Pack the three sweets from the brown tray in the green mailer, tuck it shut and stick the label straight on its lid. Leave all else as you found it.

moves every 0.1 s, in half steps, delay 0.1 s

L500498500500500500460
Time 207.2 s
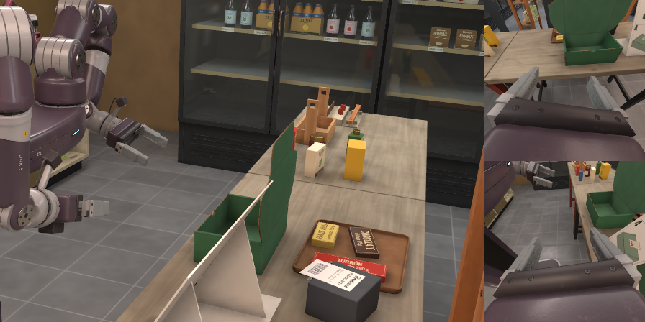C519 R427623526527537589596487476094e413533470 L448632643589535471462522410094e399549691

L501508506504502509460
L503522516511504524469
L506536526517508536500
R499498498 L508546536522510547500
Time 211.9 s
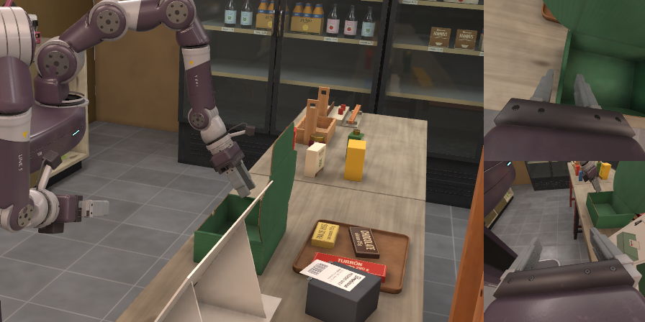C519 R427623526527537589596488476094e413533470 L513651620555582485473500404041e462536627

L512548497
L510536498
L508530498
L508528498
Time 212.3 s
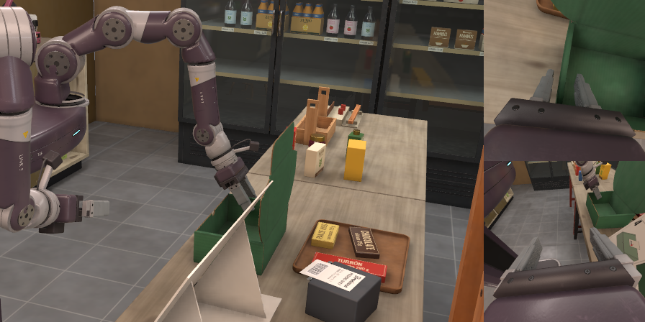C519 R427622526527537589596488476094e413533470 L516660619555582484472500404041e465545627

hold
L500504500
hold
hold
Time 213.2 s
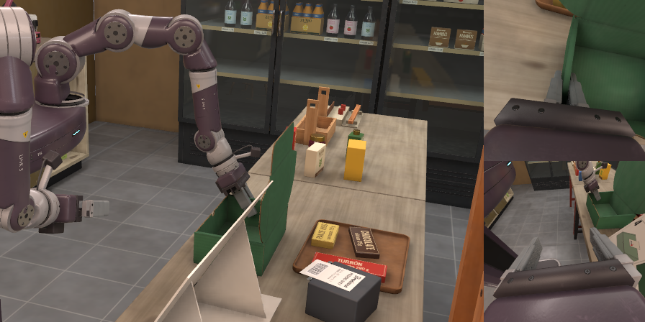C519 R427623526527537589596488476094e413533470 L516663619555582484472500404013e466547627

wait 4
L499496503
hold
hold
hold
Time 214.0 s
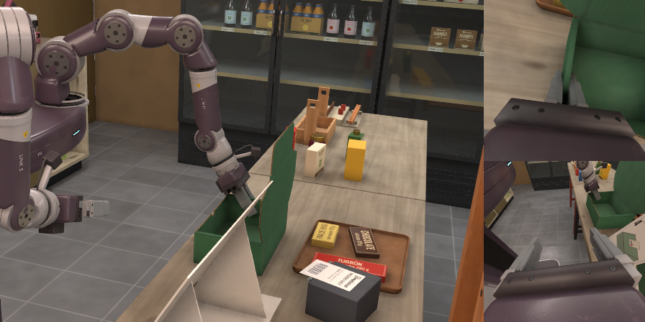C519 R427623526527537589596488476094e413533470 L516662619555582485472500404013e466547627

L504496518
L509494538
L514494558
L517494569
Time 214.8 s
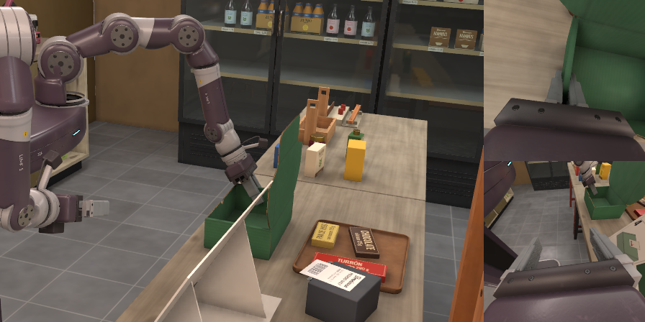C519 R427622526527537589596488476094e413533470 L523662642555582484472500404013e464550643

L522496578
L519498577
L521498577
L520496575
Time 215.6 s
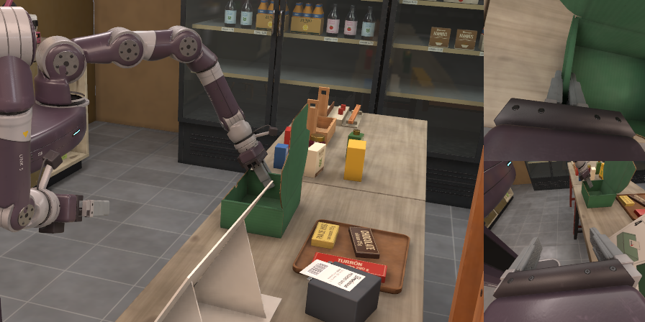C519 R427622526527537589596488476094e413533470 L531662670555582484472500404013e461559659

L504500518
L500498504500500500527
hold
L499498498
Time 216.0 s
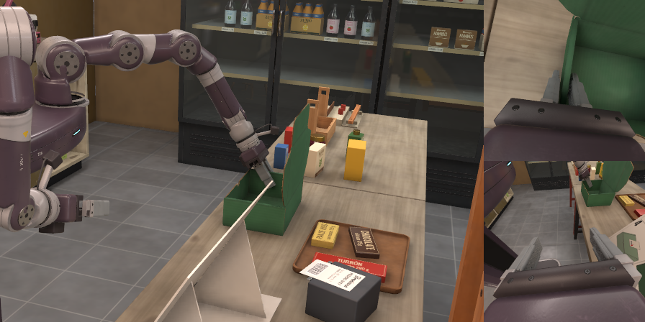C519 R427622526527537589596488476094e413533470 L531662672555582484472500404040e460561660

hold
hold
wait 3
L496496497
hold
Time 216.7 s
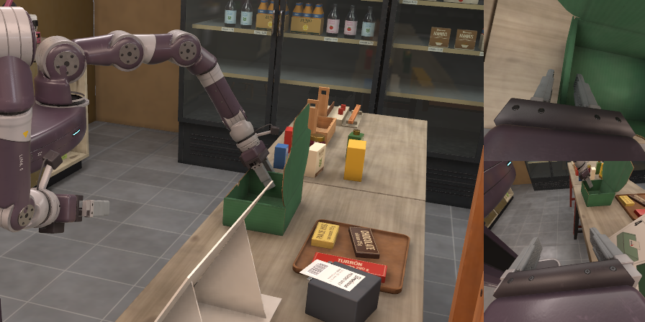C519 R427622526527537589596488476094e413533470 L531662672555582484472500404040e460561660

hold
hold
R503520488487508506482 L490470502
R507542472475518512500 L482440504
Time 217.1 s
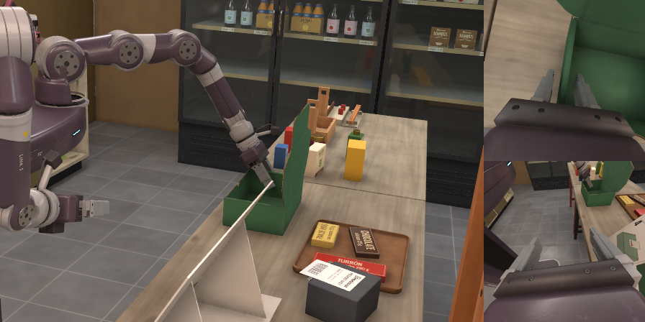C519 R427623526527538588596488475094e413532470 L531662672555582484472500404040e460558660

R509556458465528514500 L473418504
R513562448458534518500 L463410502500500500530
R516558435455536521500 L446416493500502500500
R519550429455536521500 L426432480499506498500
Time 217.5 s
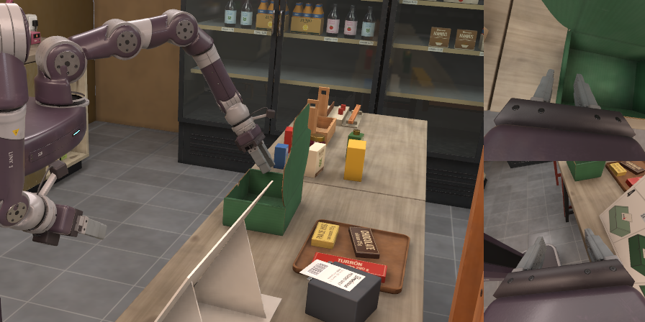C519 R431636514539565565589490456076e411530471 L524643672556582484472501404070e455540660

R521540422456538519500 L411452467496508497500
R523530418458542518500 L402464460496510497500
R527518417459544515500 L396470458496510497500
R529508416459546513500 L395470457498510496500
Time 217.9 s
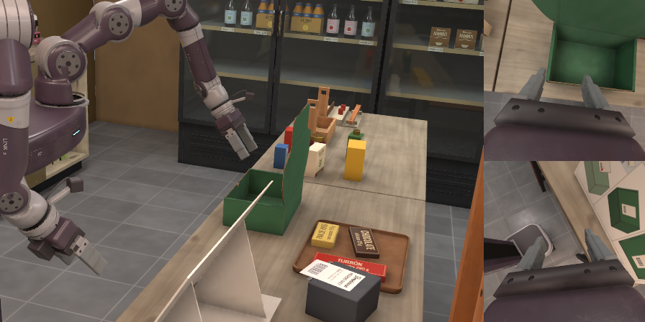C519 R436644498543585530575485435076e412525478 L505635665557580480467500406070e446525660

R535494419460548510500 L397472456496510497500
R540482426463550506500 L397472456496510497500
R544470435463550502500 L398472457496510497500
R545460446466552498500 L401472458496510497500
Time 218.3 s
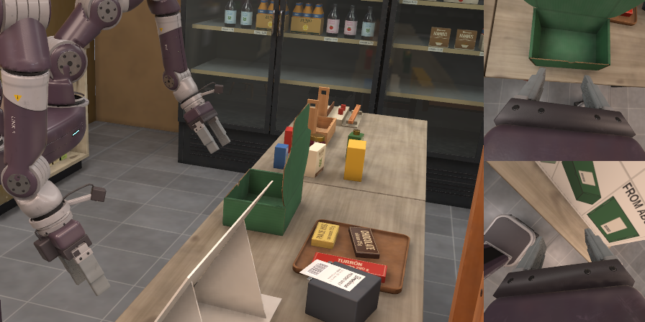C519 R443642484543590497553472420076e415520490 L486629658558578477462501407070e436516659

R541450461467552496500 L414476463496508497500
R535442475469552495500 L431482471497506499500
R519438493473554495500 L461490483
R503438512478554495500 L486496493
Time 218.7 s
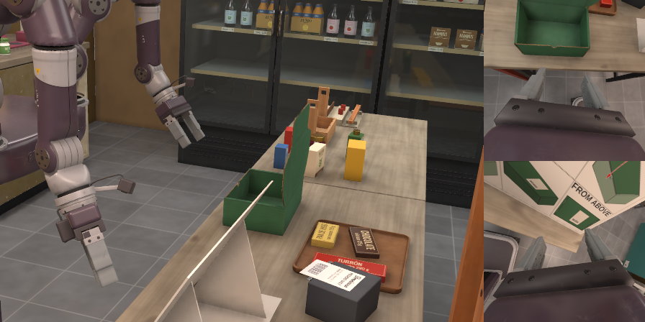C519 R451632477538585463521453414076e418513507 L470625651559577473458500409070e428511659

R486440535484556494500 L496500497500502500500
R471440556494558492500
R464446574507556488500
R464454583518552483500
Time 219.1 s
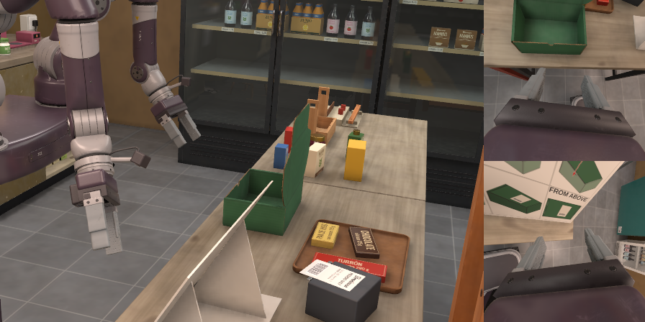C519 R448619487523580445483447417076e416505523 L470625651558577473457500410070e428511659

R474460585527546478500
R484464583534540473500
R495466578537536471500
R501466572538532469500
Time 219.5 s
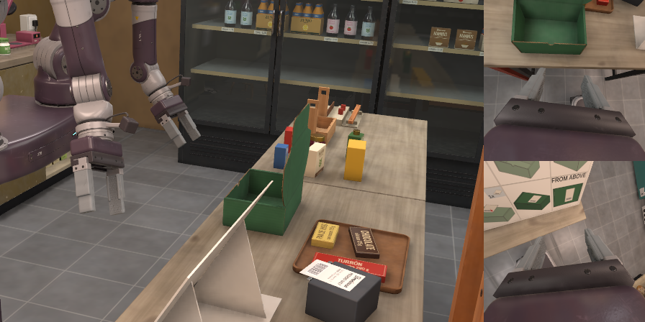C519 R443611505521587455450471419076e403496529 L470625651558577473457500410070e428511659

R504470560536526472500
R504476547527520478500
R503486525516512488500e477494502 Le509498509
Re486500498
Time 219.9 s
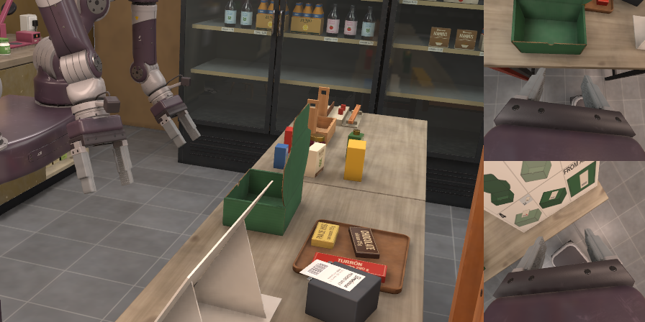C519 R444605517531590470433498426076e393492530 L470625651558577473457500410070e429511660

R500500500
L499498498
hold
hold
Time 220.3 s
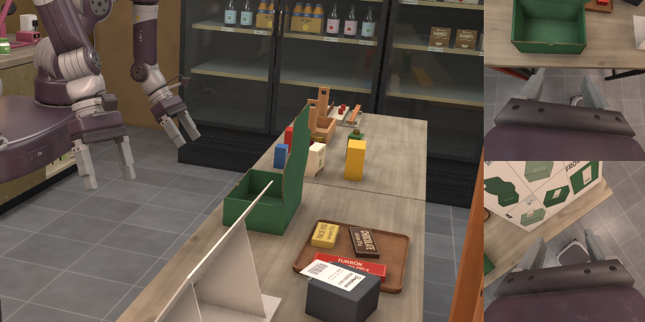C519 R444605517531591471433500426076e392492530 L470625651558577473457500410070e429511660

R496498497
R496498495
hold
hold
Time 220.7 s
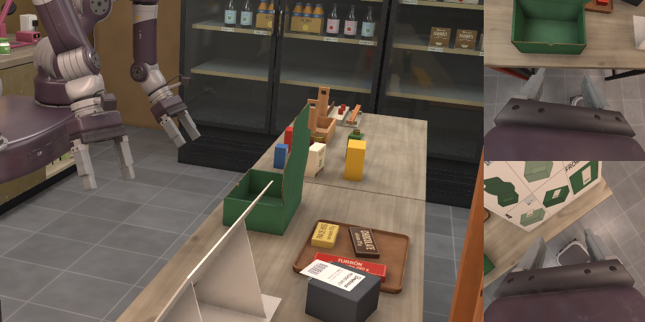C519 R443605517531591471433500426076e392492530 L470625651558577473457500410070e429511660

hold
B502501501
B509504505
B519509511
B530514516
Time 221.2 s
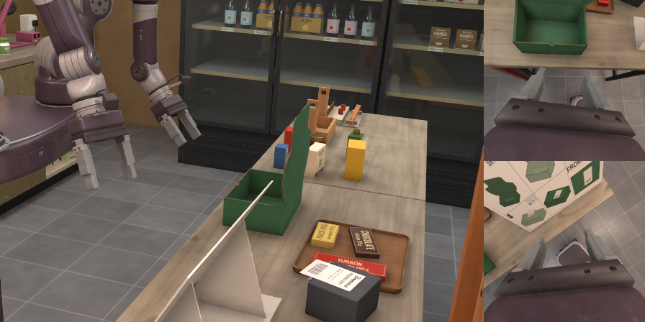C519 R447605518532591472434500425076e397492531 L471624653559576474459501409070e432511662

B539518521
B547522526
B554525530
B558528532
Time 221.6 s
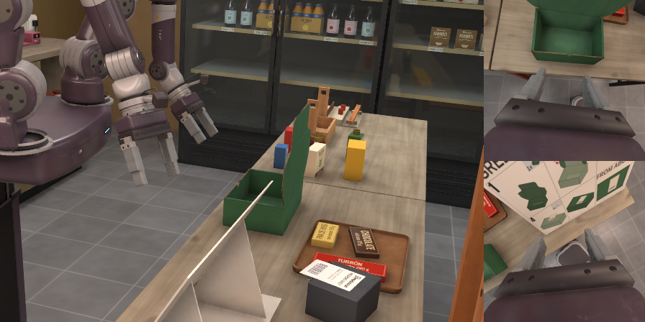C519 R476605532534591475440500420076e420492539 L489624668561577479466500406070e445511672

B561530533
B562530534
B561529534
B558528533
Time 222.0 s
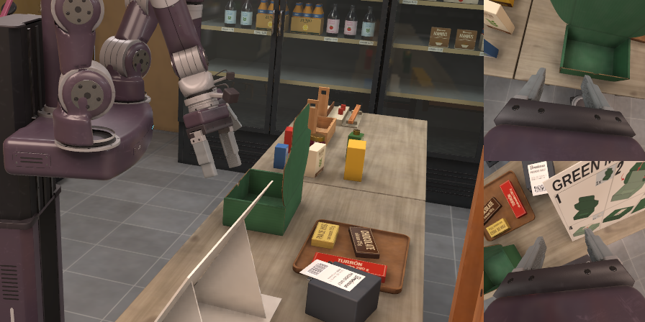C519 R504605549536591478447500415076e451492552 L505625686562577484475500403070e463511687

B555526530
B549523527
B541519523
B532515518
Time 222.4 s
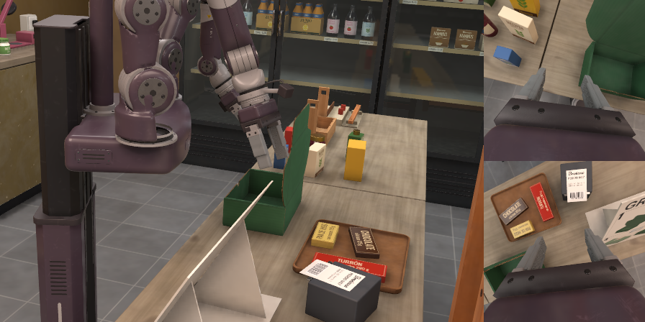C519 R528605567537591480454499411076e474492565 L518625703563577489482500402070e475511701

B522510512
B511505506
R496498495
hold
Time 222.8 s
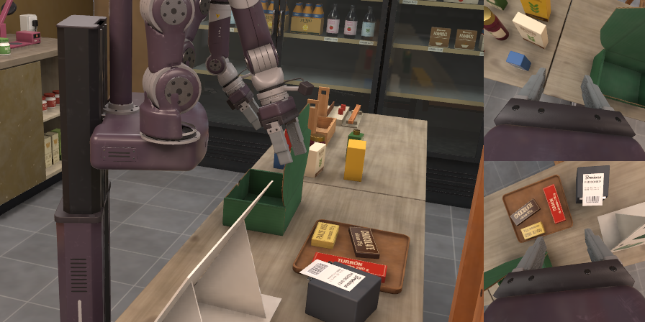C519 R534605572538591481456500410076e481492569 L521625708563577490485500401070e479511705

hold
hold
hold
hold
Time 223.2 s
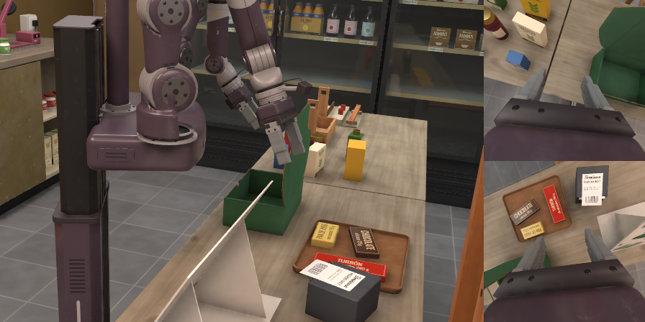C519 R534605572538591481456500410076e481492569 L521625708564577490485500401070e479511705

hold
hold
R517516494500498500500
R540534492500496500500
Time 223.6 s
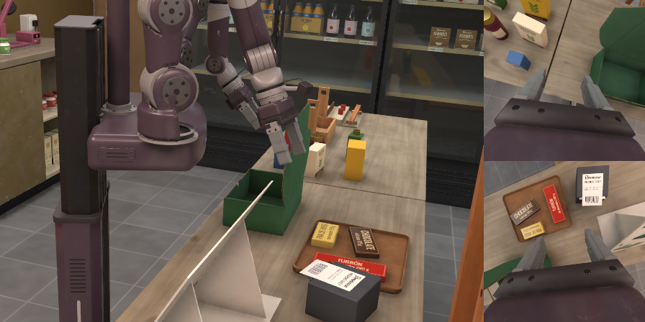C519 R536608571538591482457499410076e483493570 L521625708564577490485500401070e479511705

R562550491500492500500
R573560490501490497500
R574566487501490497500
R569568487501492497500
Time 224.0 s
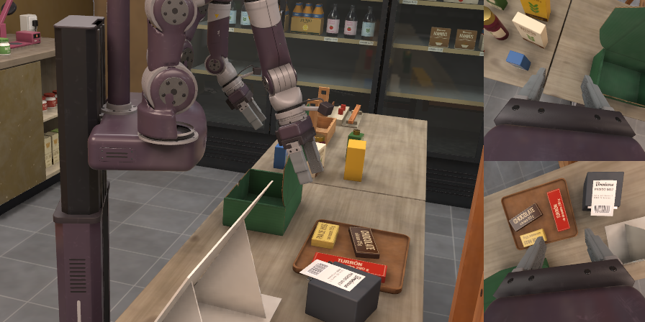C519 R550619569539591484462499407076e498504571 L521625708564577490485500401070e479511705

R567568488501492497500
R566572489501490497500
R561576489500490496500
R554576488500490496500
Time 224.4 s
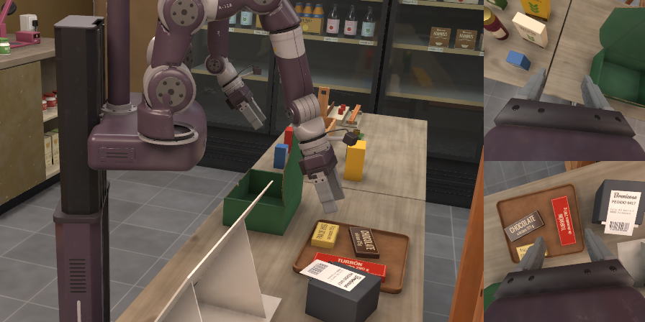C519 R565637567540590486469499405076e510520570 L521625708564577490485500401070e479511705

R536568492
R519554493
R507528497
R502508499
